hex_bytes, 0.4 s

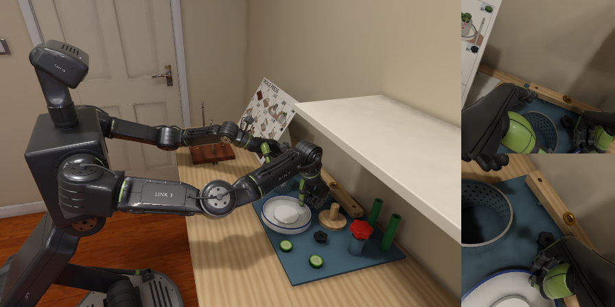R 240 608 718, -25 96 -15, 79 29 54, 0, tips 16 41 124, 25 52 125, 5 53 125, -13 49 122, -27 51 109. L 180 528 841, 56 58 -59, -72 -1 -69, 96, tips 15 12 123, 21 -106 124, 4 -106 125, -13 -107 122, -28 -104 102. Base. Camera 637, 0 50 87, 100 1 0

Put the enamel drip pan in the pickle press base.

82967F6978128288A6FFF7F97FF8107FD7F28027FC7F37F880B7A37D0800800800800800800800800800000800800800800800800800800800800800800800800800800800800
